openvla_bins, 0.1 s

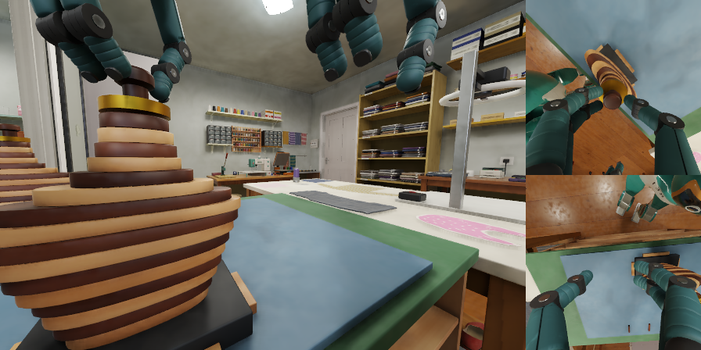R 90 -85 131, -1 100 9, -89 3 -45, 58, tips 0 -38 145, 12 37 146, -12 37 147. L -105 -86 145, 0 100 8, 26 -8 96, 29, tips 0 24 146, 12 -22 146, -12 -22 147. Base. Head 0 5. Camera 1033, 0 -100 -9

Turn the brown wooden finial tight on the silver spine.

128 128 128 128 128 128 117 128 128 128 128 128 128 128 128 128 128 128 128 128 84 123 58 128 128 128 128 128 128 128 128 128 128 128 128 128 128
